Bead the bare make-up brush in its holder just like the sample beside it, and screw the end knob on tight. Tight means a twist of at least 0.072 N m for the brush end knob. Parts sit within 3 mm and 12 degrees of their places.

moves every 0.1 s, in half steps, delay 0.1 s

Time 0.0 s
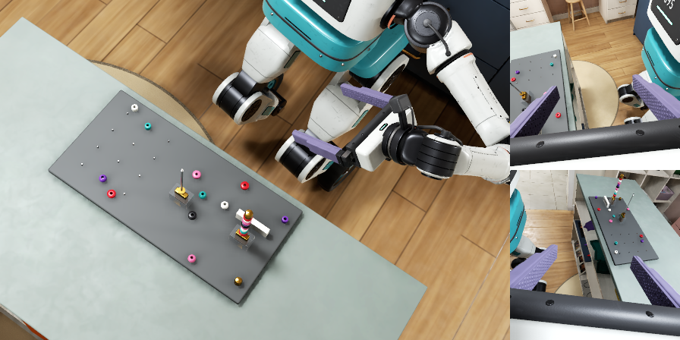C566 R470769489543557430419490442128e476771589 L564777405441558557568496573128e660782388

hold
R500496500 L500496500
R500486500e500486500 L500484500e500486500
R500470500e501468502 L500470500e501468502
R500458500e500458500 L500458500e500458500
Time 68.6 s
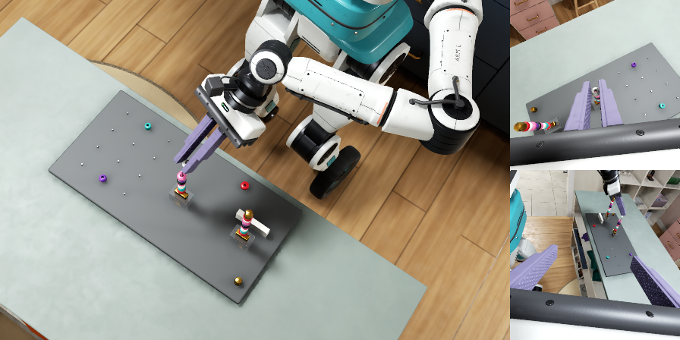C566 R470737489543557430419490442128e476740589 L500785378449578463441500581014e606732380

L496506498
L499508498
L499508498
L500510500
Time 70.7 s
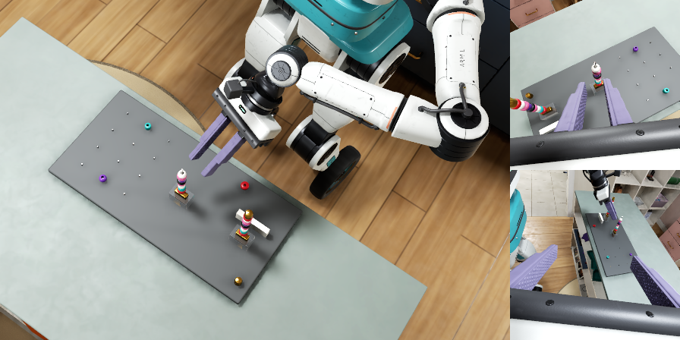C566 R470737489543557430419490442128e475740589 L511795383449578463440500580030e613736378

L570558508503498498500
L568564508
L560564508500498497504
L544562503500498497497e531524502
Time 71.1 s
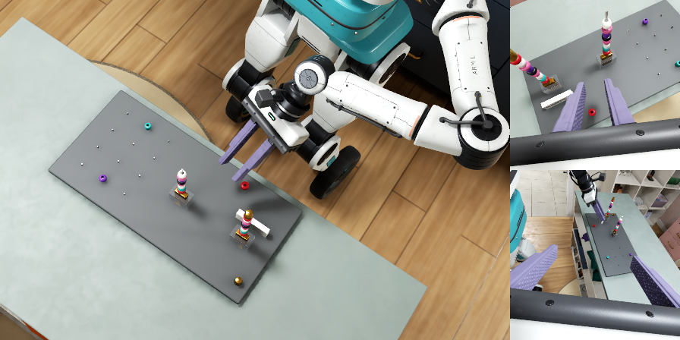C566 R470737489543557430419490442128e475740589 L526807386451579463439500580034e625742377

L526556498e518518501
L509544496
L499532496502500499507
L498516497
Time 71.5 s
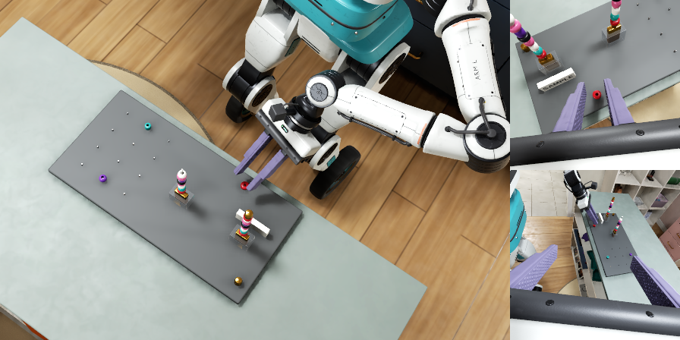C566 R470737489543557430419490442128e476740589 L532819386452579463439500579031e630747378

L500504500500500500500
hold
hold
hold
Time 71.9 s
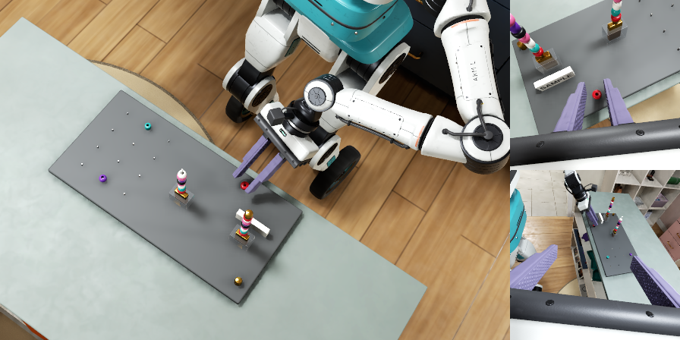C566 R470737489543557430419490442128e476740589 L532821386452580463439500579031e629748378

hold
L500508500
L497518500
L497522500
L500520500
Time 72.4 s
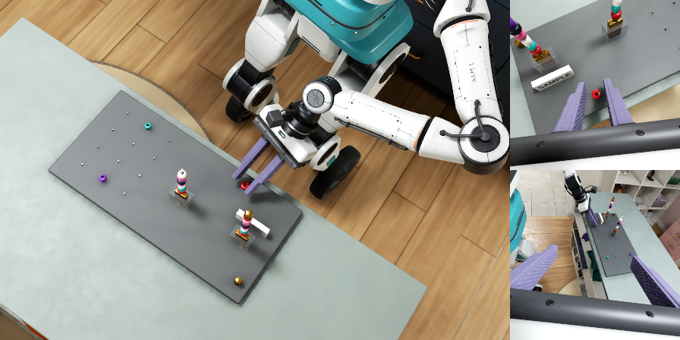C566 R470737489543557430419490442128e476740589 L532824385452580463439500579031e629749378

L501516502
L500512500
L500506500
hold
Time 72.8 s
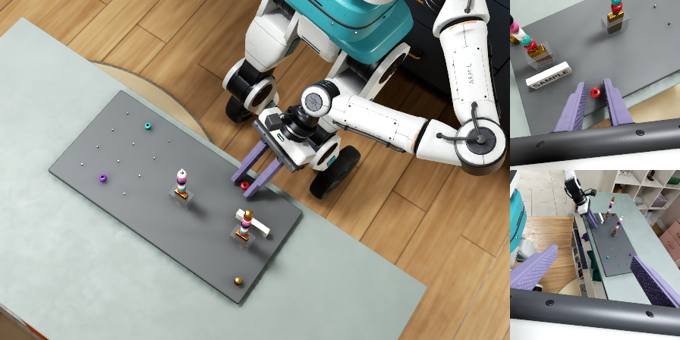C566 R470737489543557430419490442128e476740589 L532827385452580463439500579031e628751378

hold
L500500500500500500476
hold
hold
hold
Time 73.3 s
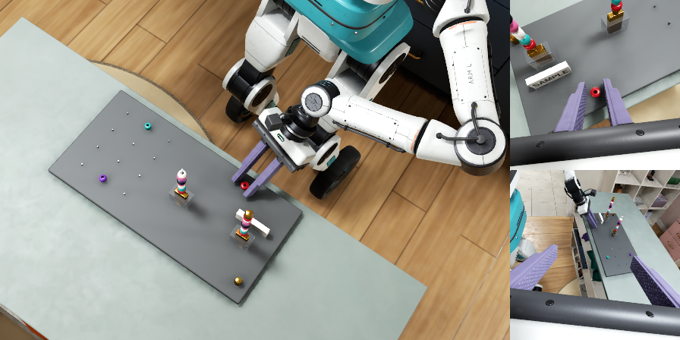C566 R470737489543557430419490442128e476740589 L532827386452580463439500579019e628752378

hold
hold
L500484500
L497464500
L488436497e495462496
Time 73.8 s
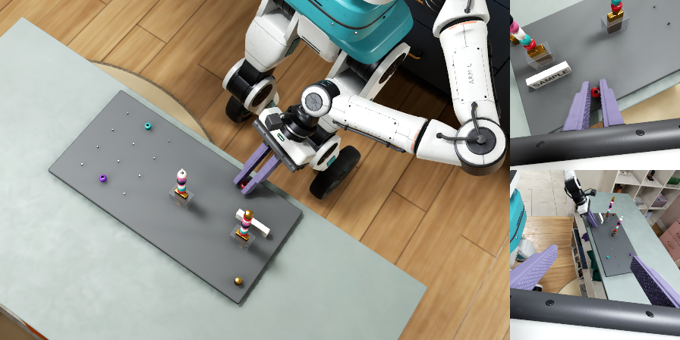C566 R470737489543557430419490442128e476740589 L532825386452579463439500579016e629751378

L475414496500502500500
L456408495500506500500
L444412491500508500500
L439414490500508500500e457456502
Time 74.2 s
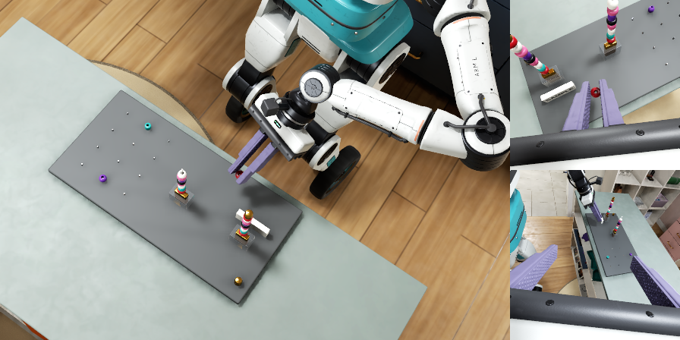C566 R470737489543557430419490442128e475740589 L526809385451579464441500580016e626742378

L434416491500506500500e451456504
L432426488500506500500e452462505
L435440486498506501500
L448462486
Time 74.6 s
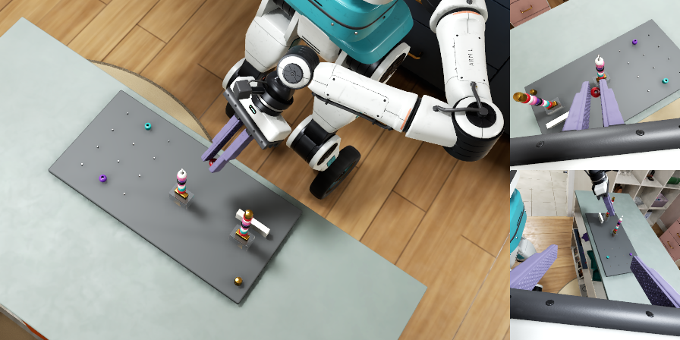C566 R470737489543557430419490442128e475740589 L512791382450580467445500583016e616733378

L463484490
L481498494
hold
L500500500
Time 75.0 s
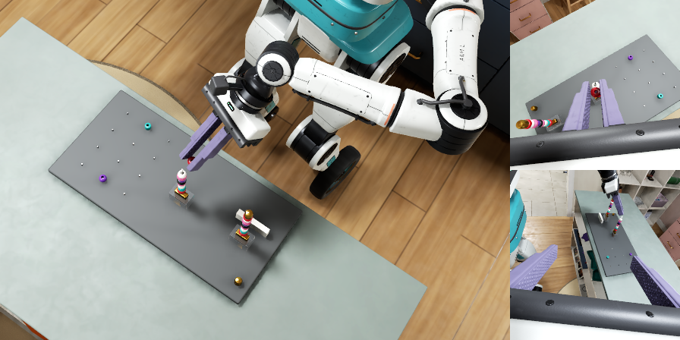C566 R470737489543557430419490442128e475740589 L503786380449579467446500584016e609731379

hold
L499500498
L490500493
L482498489
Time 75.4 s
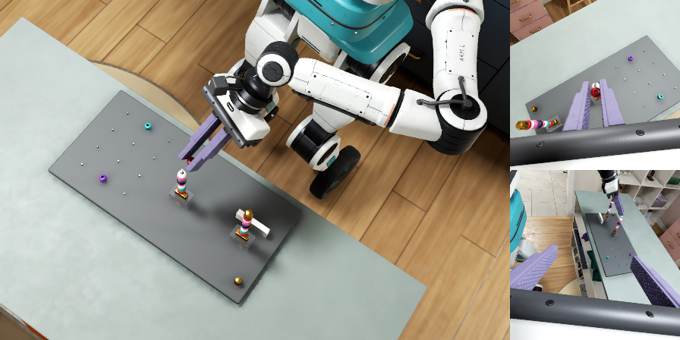C566 R470737489543557430419490442128e475740589 L503786380449579467446500584016e609731379

L482500489
L485504489
L490506493
L495506496
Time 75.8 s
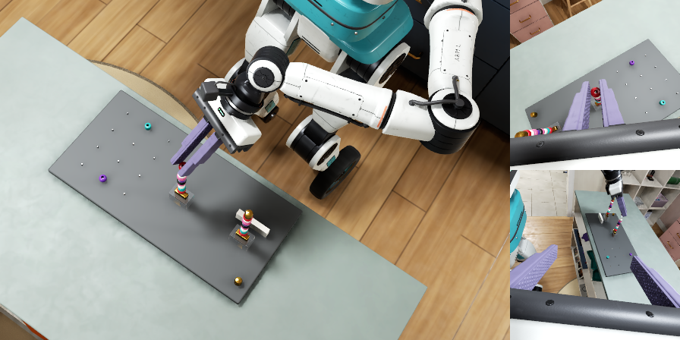C566 R470737489543557430419490442128e475740589 L499786377449579467446500584016e606732380

L498506501
L500508500
L500510500
L500510500
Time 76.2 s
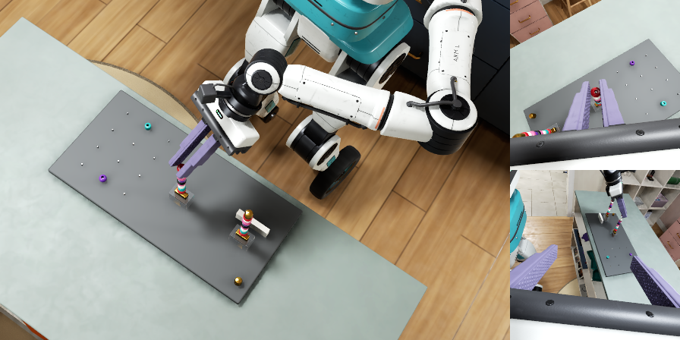C566 R470737489543557430419490442128e475740589 L499788377449579467446500584016e606733380

L500510500
L500512500
L500512500
L500510500502502499515
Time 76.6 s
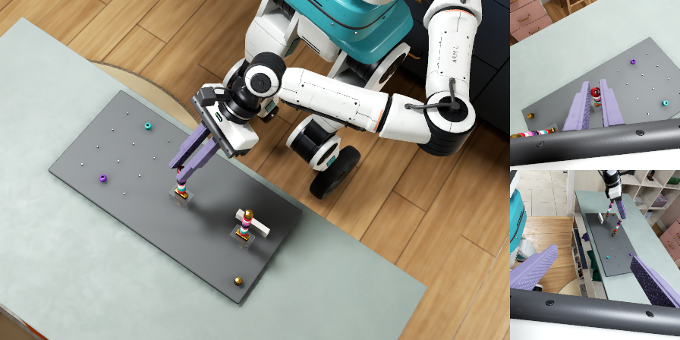C566 R470737489543557430419490442128e475740589 L499790377449579467446500584016e606734379

L500506500502502499514
L500502500500500500500
hold
hold
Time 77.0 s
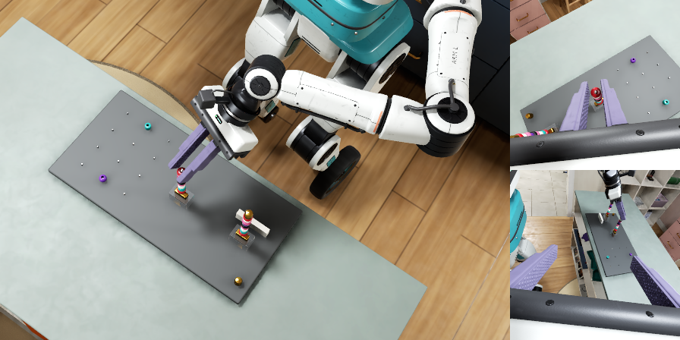C566 R470737489543557430419490442128e475740589 L499791377449580468447500585031e606734379

hold
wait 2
L512496506
L525492511502498499500
L539490509504496495500
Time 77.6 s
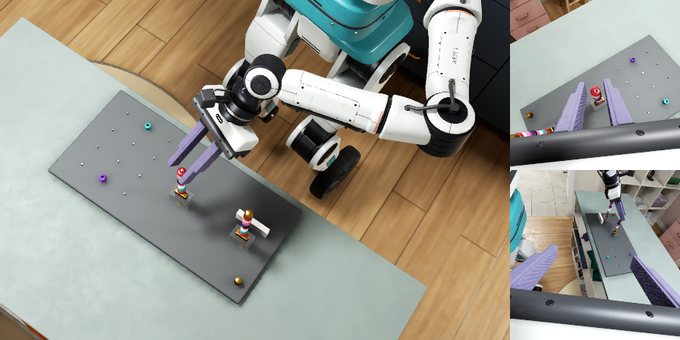C566 R470737489543557430419490442128e475740589 L500791378449580468447500585030e607734379

L547492503506496488500
L544498485511492482500e514484499
L535506467515488479500e500482503
L526514454518486477500e485492503
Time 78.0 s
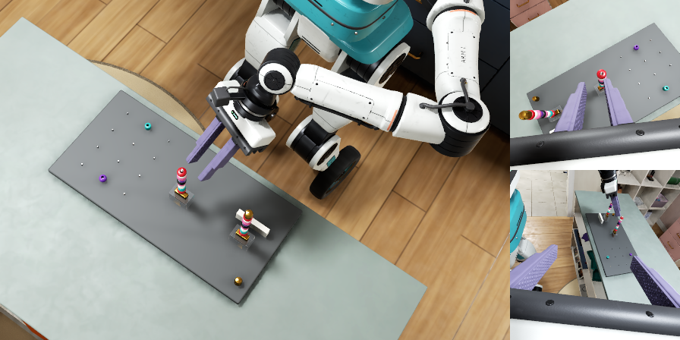C566 R470737489543557430419490442128e475740589 L509789377457585470443500582030e611732379

L520520446518484477503
L516526441518482477500
L516532437517480480500
L517536435517476483500
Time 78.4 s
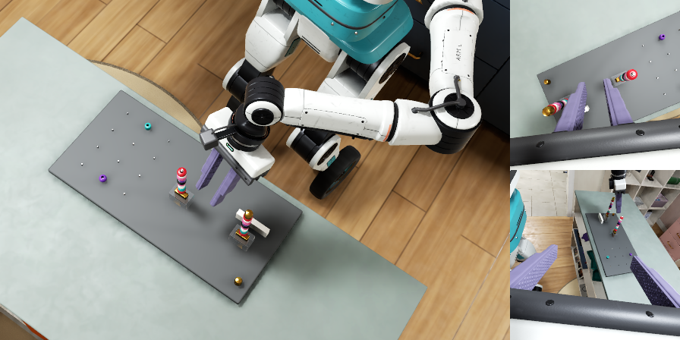C566 R470737489543557430419490442128e476740589 L514794366475594478434500575030e606732380

L523540436515474484496
L527542436514474485500
L533546436513472488500
L538548437513472491500
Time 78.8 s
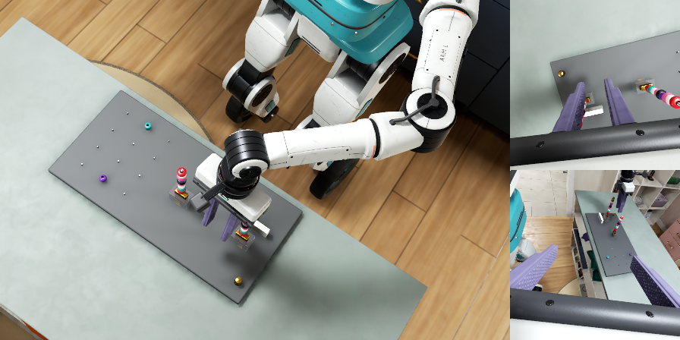C566 R470737489543557430419490442128e476740589 L519802352491599488421500561030e597736381

L541552438511472492500
L539558444510472493500
L534562455508476497500
L522550472503486498500
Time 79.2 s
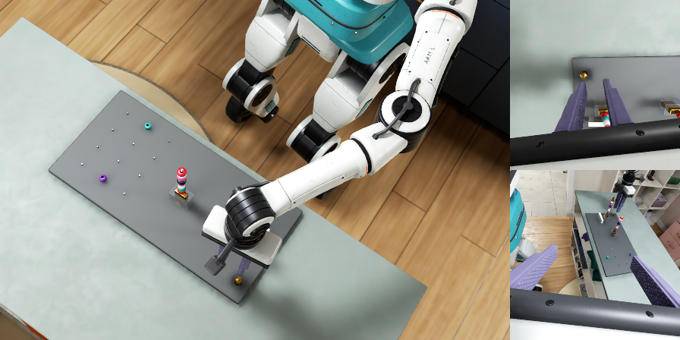C566 R470737489543557430419490442128e476740589 L528814339499600498409500542029e590743384

L509534486500494500500
L501516494
hold
L499500498499500498500
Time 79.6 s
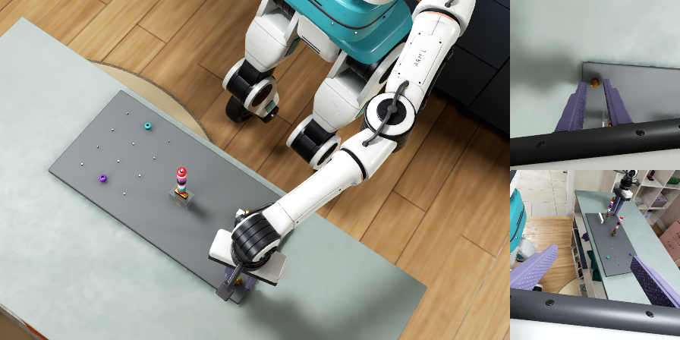C566 R470737489543557430419490442128e476740589 L531822335499600500407499536029e587747386

hold
hold
L500508500
L500518500
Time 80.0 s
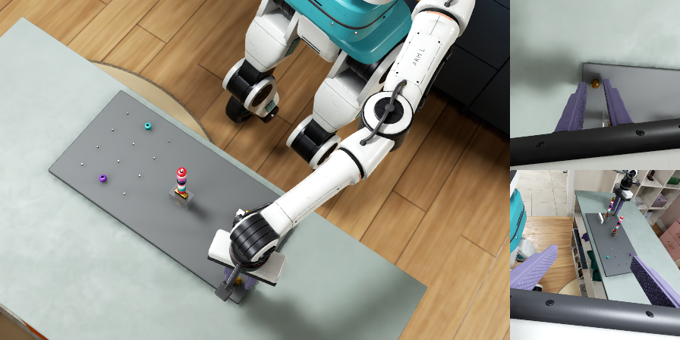C566 R470737489543557430419490442128e476740589 L531822335500600500407500536029e586747386

L498522501
L498520501
L500516500
L500512500
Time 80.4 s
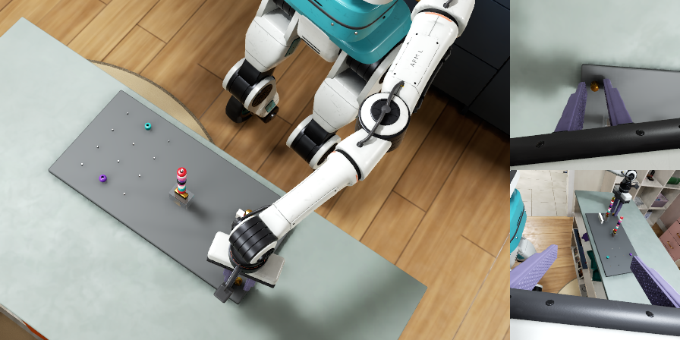C566 R470737489543557430419490442128e476740589 L530826335500600500407500536029e585750387

hold
hold
L499500498500500500470
hold
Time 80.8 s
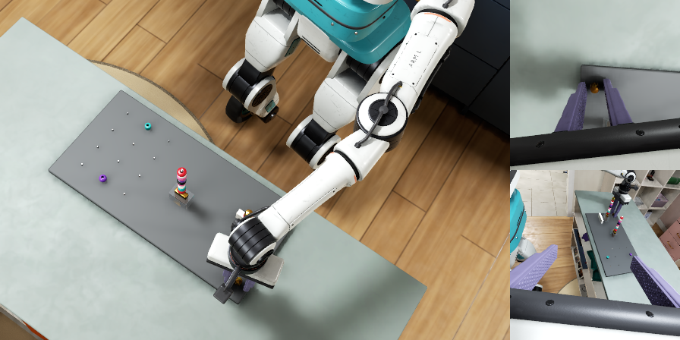C566 R470737489543557430419490442128e476740589 L530828336500600500407500536029e585750387

L500500500
hold
hold
hold
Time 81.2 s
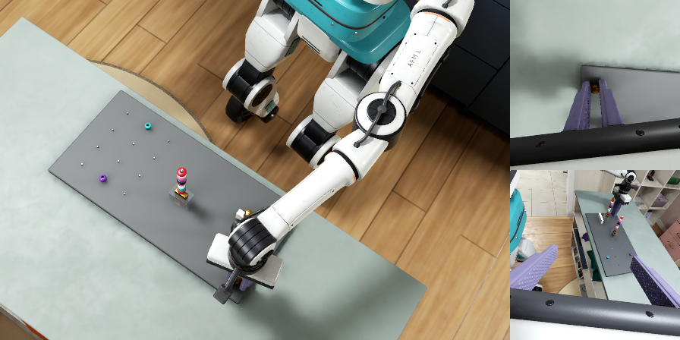C566 R470737489543557430419490442128e476740589 L530828335500600500407500536015e584751387

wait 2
L500486500
L498466504
L492442516
L484426529
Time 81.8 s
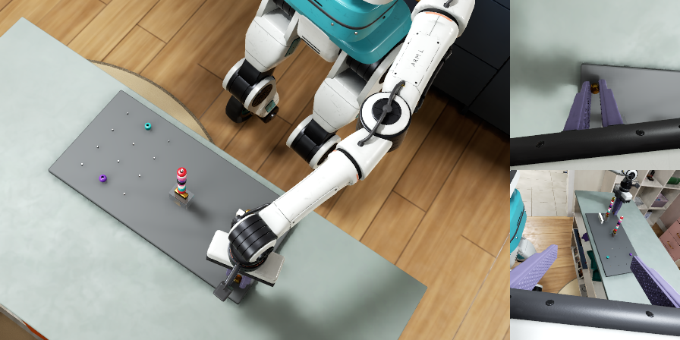C566 R470737489543557430419490442128e476740589 L530823336500600500407500536015e585749386

L473420544
L466422559
L464428566
L464432569
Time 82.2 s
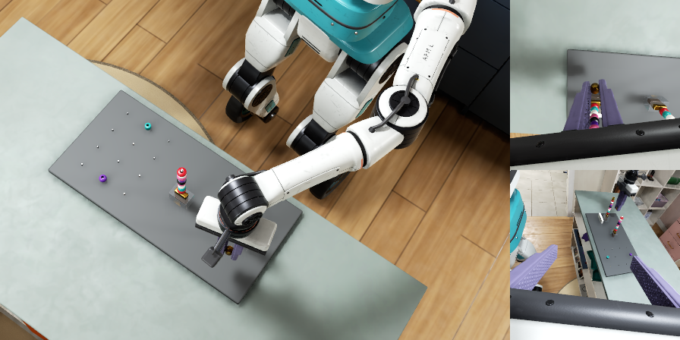C566 R470737489543557430419490442128e476740589 L524806347500600499407500536015e589739384

L464436573
L464440576
L460448581
L460460584
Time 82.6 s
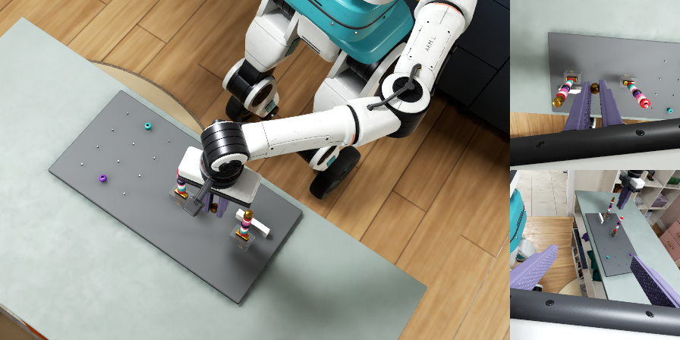C566 R470737489543557430419490442128e476740589 L515792363500600499407500536015e587732386

L456474582
L453486571
L458494548
L468500524
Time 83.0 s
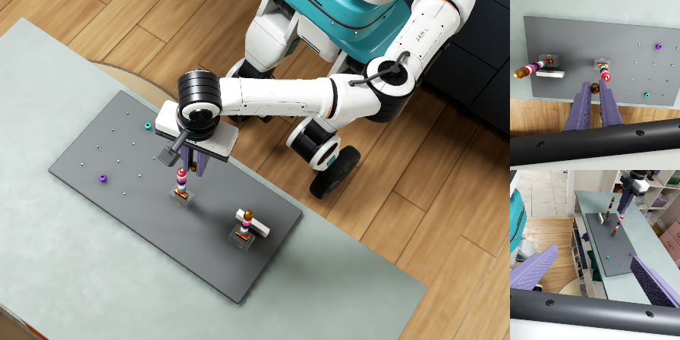C566 R470737489543557430419490442128e476740589 L505787379500600500407500536015e580729391

L483502507
hold
hold
L497500492
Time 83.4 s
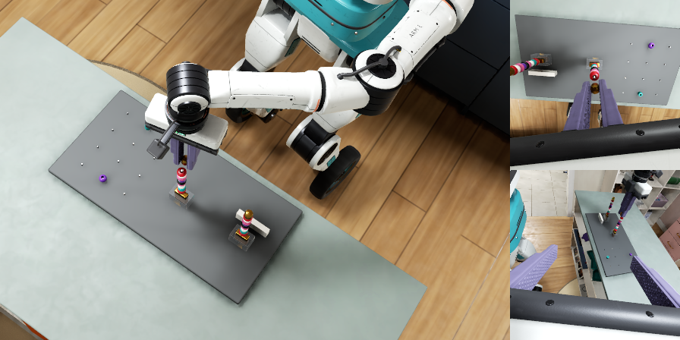C566 R470737489543557430419490442128e476740589 L502787381500600500407500536015e576729394

L493500488
L493502488
L495504489
L497506492498500501500
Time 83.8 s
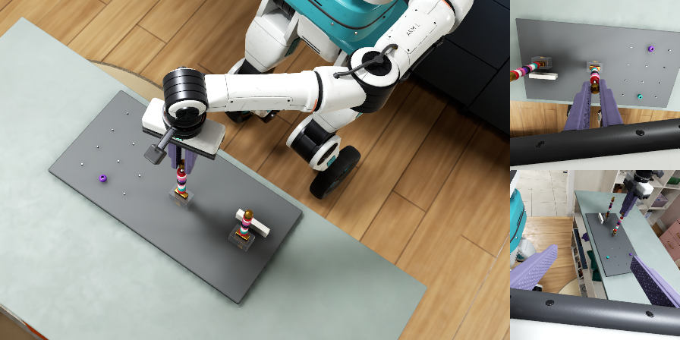C566 R470737489543557430419490442128e476740589 L501787379500600500407500536015e574729395

L499506496
hold
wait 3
L500502500
L500504500
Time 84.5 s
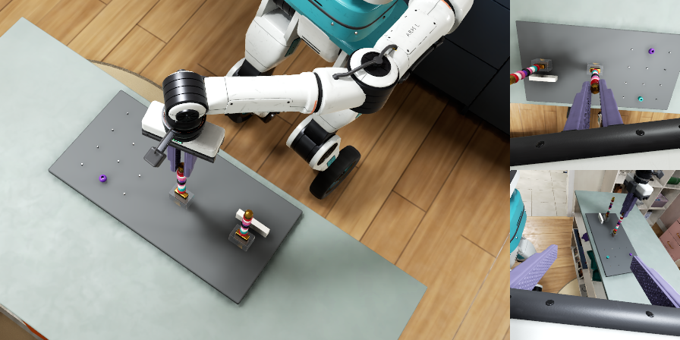C566 R470737489543557430419490442128e476740589 L501788378499600499407500536015e574729395

L500508500
L500508500
L500506500
L500506500
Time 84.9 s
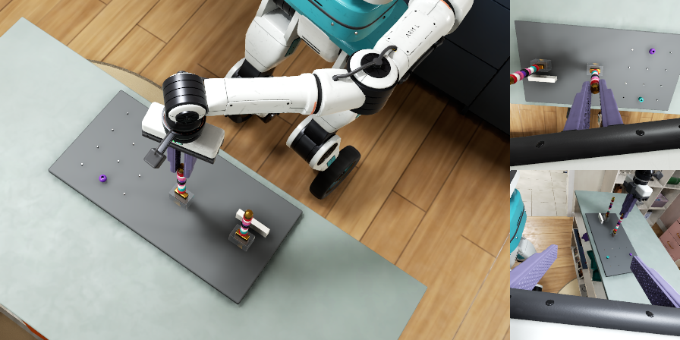C566 R470737489543557430419490442128e476740589 L501789378499600499407500536015e574730395

hold
L500504500
L499506498
hold
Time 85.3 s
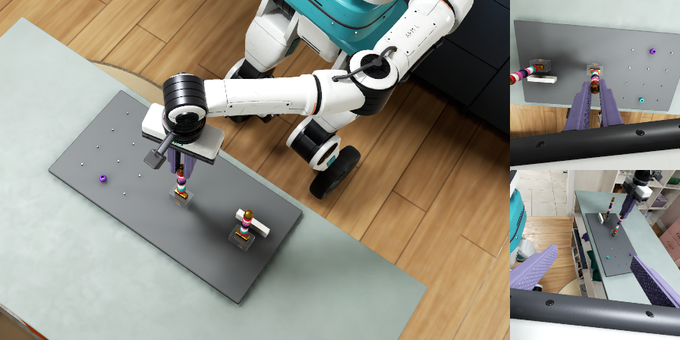C566 R470737489543557430419490442128e476740589 L501790378499600499407500536015e574730395

L500508500
L500510500
L499500498
hold
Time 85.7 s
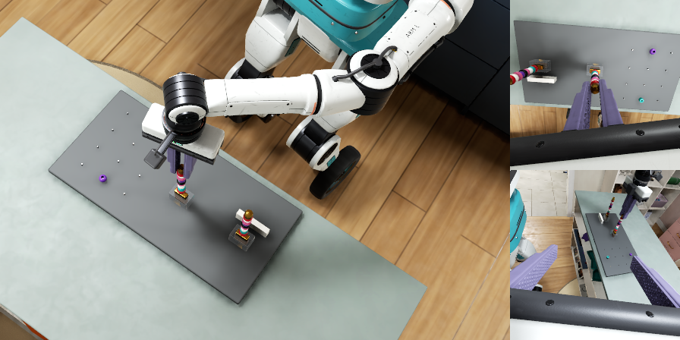C566 R471737489543557430419490442128e476740589 L501790378499600499407500536015e574731395

hold
hold
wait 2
L500502500500544500500
L500502500500586500500
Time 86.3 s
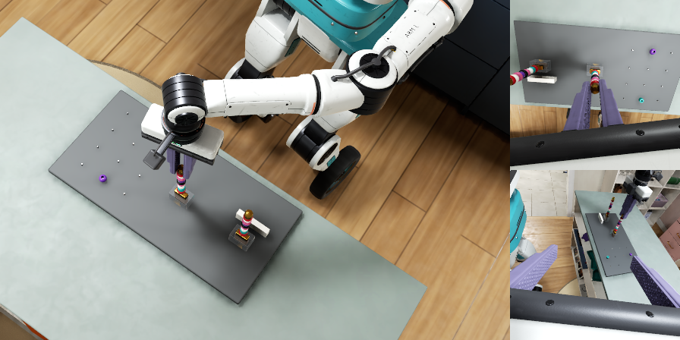C566 R470737489543557430419490442128e476740589 L500790378500600499407500536015e574730395

L500502500500600500500
L500502500500602500500
L500502500499602498500
L500502500499602498500
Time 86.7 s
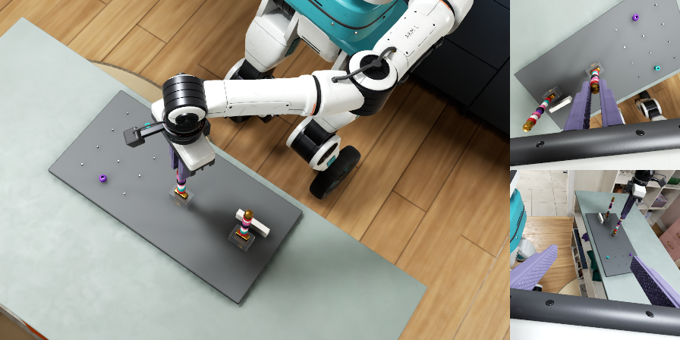C566 R470737489543557430419490442128e476740589 L500790378499600500453500588015e574731395

L500502500500604500500
L500502500500604500500
L500502500500602500500
L500502500497602500500
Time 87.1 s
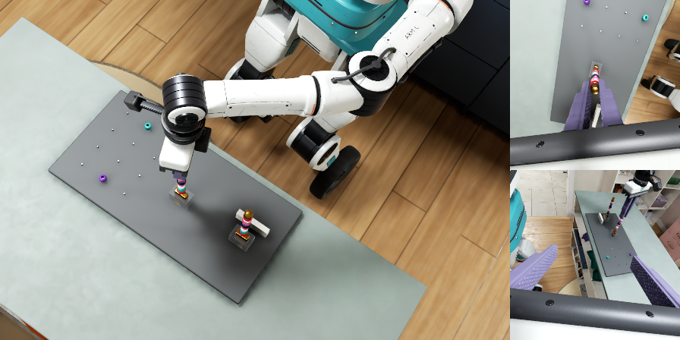C566 R470737489543557430419490442128e476740589 L500790378499600500530500595015e574732395

L500502500497602500500
L502502499500602500500
L500502497500602500500
L500502500500602500500
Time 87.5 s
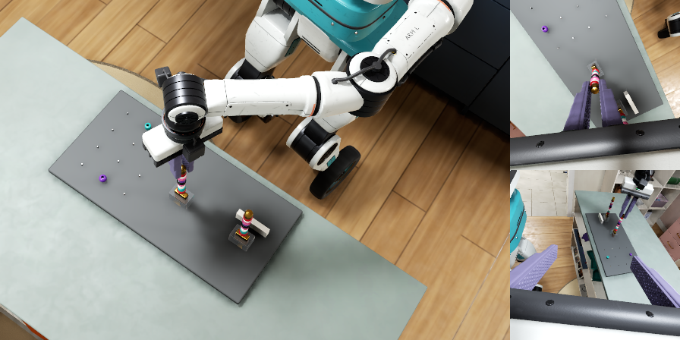C566 R470737489543557430419490442128e476740589 L501790378499600500588501547015e574732394

L500502500499602498500
L500502500499602498500
L500502500500602500500
L500502500500604500500
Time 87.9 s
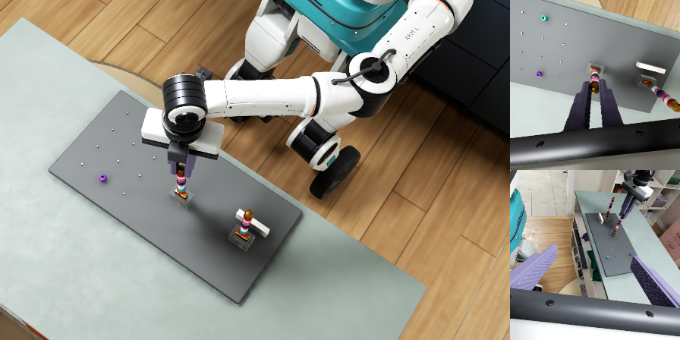C566 R470737489543557430419490442128e476740589 L501790378500600500596500471015e574732394

L500502500500604500500
L500502500499594498514
L500502500499558498508
L500502500500520500500
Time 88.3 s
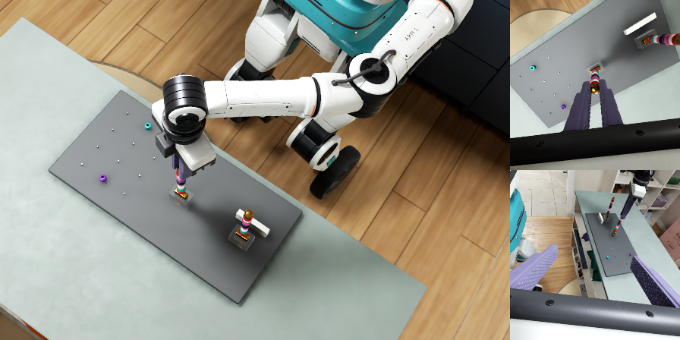C566 R470737489543557430419490442128e476740589 L501790378500600500549500413015e574733394

hold
hold
hold
L499498498498492501500
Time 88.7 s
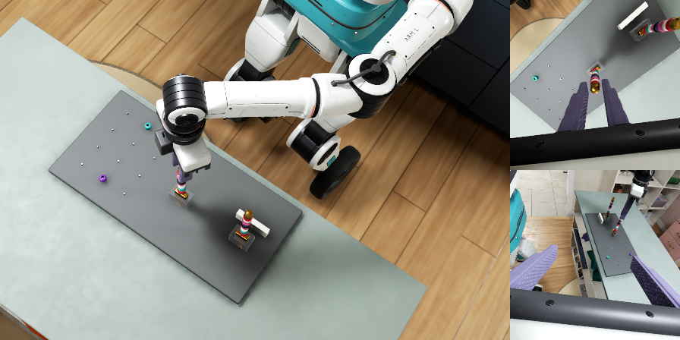C566 R470737489543557430419490442128e476740589 L501791378500600500541500409023e574733394

L499498498500454500500
L502500499500414500500
L500500500500396500500
L500500500500394500500
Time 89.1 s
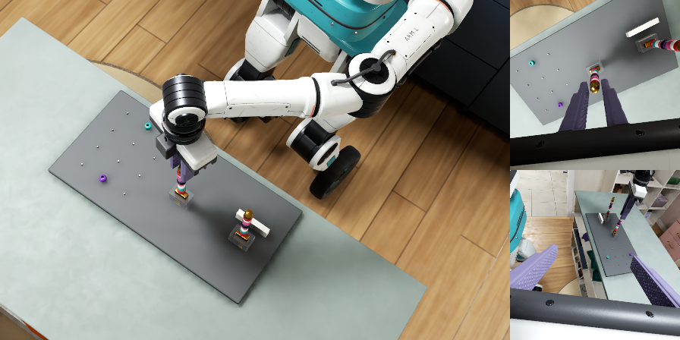C566 R470737489543557430419490442128e476740589 L501790378500600500569500428023e574733394

L500500500500392500500
L500500500500392500500
L500500500501392502500
L500500500501392502500
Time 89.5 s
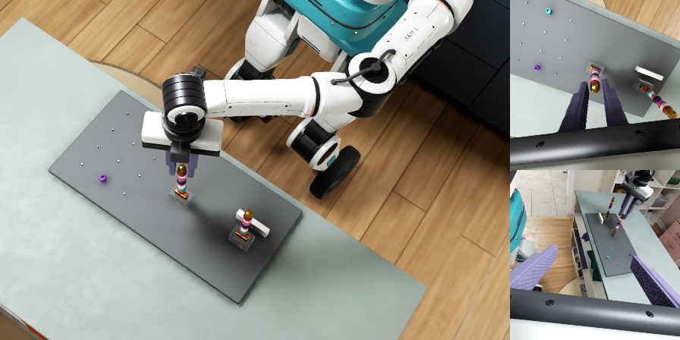C566 R470737489543557430419490442128e476740589 L501790378500600499600500502023e573732395

L500500500501394502500
L500500500500394500500
L500500500500392500500
L498500501501392502500
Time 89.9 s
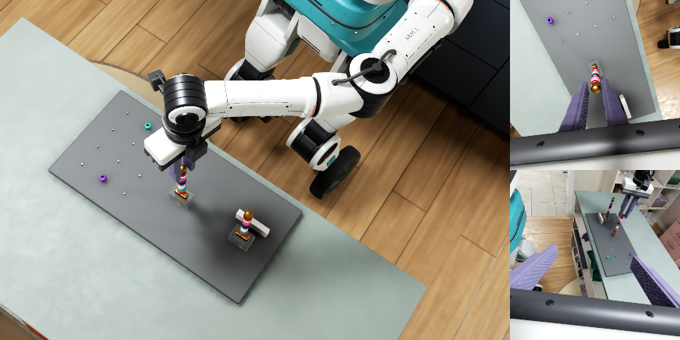C566 R470737489543557430419490442128e476740589 L501790378500600499567501574023e574732394

L500500500501392502500
L500500500500392500500
L500500500500392500500
L500500500500394500500
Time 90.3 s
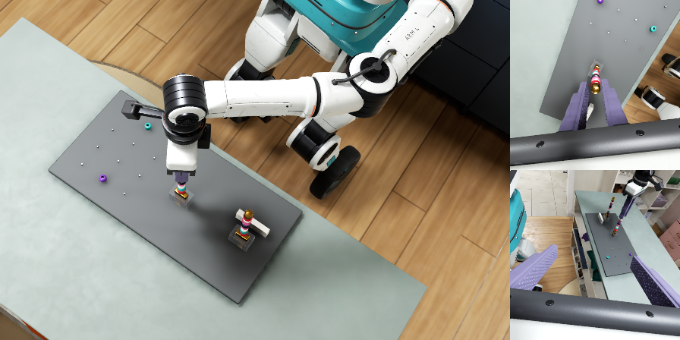C566 R470737489543557430419490442128e476740589 L501790378500600500491500600023e574732394

L500500500501394502500
L500500500501392502500
L500500500500392500500e501490502
L500500500500392500500
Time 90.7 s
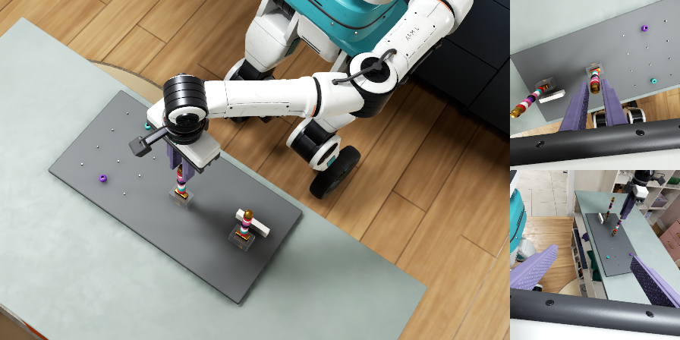C566 R470737489543557430419490442128e476740589 L501790378499600500421499561023e574732394

L500500500500392500500
L500500500502392499500
L500500500500394500500
L500500500500394500500
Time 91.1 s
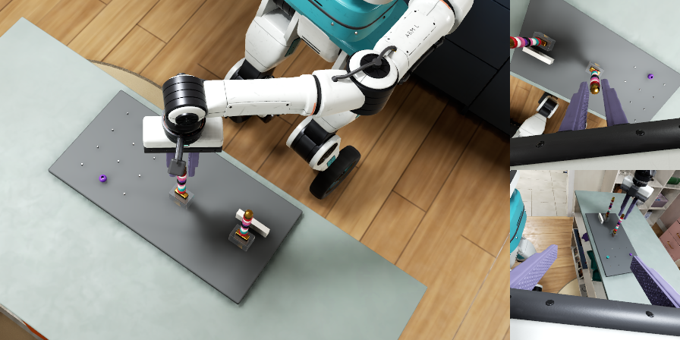C566 R470737489543557430419490442128e476740589 L501790378500600500401500483023e574730395

L500500500501392502500
L500500500500392500500
L500500500500392500500
L500500500500400500500
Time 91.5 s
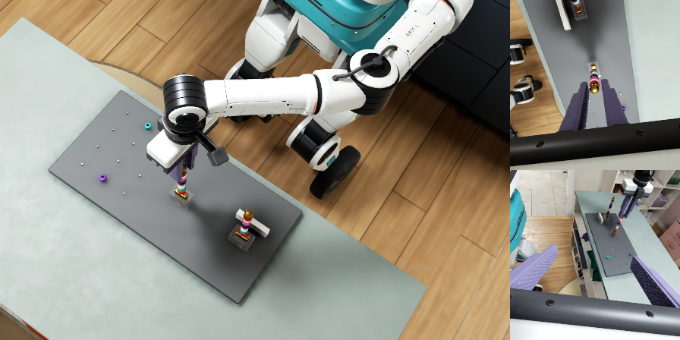C566 R470737489543557430419490442128e476740589 L501790378500600499445499417023e574730395

L500500500500438500500
hold
hold
L500500500501500502477
